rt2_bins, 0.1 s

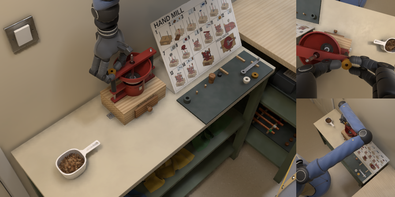R 790 -112 216, 0 0 -100, 8 100 0, 19, tips 0 -22 158, 15 19 160, -15 19 160. Base. Camera 243 515 1095, 34 -53 -78, -84 -55 0

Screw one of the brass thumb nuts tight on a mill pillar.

0 128 128 128 128 128 144 215 128 127 128 128 129 128 128 129 128 128 128 128
